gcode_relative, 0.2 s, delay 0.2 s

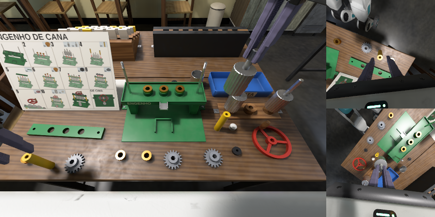R 434 -212 312, 0 0 -100, 82 57 0, 13. L 257 388 138, 0 0 -100, -50 86 0, 46. Base. Head 0 55. Camera 143 0 509, 57 0 -82, 0 -100 0

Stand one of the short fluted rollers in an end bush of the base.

T1 G91 G1 X10.6 Y46.0 Z5.4 A-0.1 B-0.3 C1.0 S0.1
